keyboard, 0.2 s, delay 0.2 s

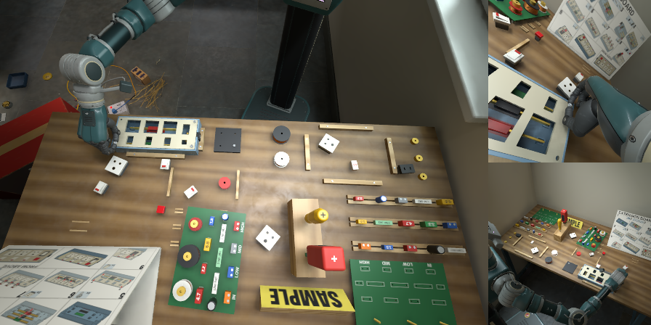R -390 632 273, -1 100 -8, -9 -8 -99, 0, tips 17 35 106, 19 55 108, 6 44 70, -10 40 62, -22 40 56. Base. Camera 667, 0 95 33, 100 -1 0

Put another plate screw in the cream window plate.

> a2 w1
